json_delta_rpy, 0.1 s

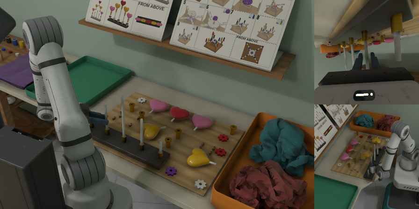R 368 122 887, 57 -73 -37, 79 61 0, 24. Base. Camera -497 -480 1685, 75 33 -57, 41 -91 2

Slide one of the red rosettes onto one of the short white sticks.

{"arm": {"position": {"x": -4.3, "y": 7.3, "z": 2.8}, "grip": 0.50}}
